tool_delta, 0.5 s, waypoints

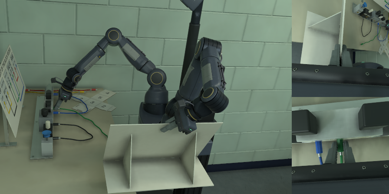R -428 893 1663, -42 90 -11, -24 0 97, 14. L 128 586 1009, -65 71 28, -19 -50 85, 3. Base. Camera 1788, 4 42 91, 99 -10 0

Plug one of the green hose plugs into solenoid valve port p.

R498500499500500500512 L500500499499500500497 B500500500
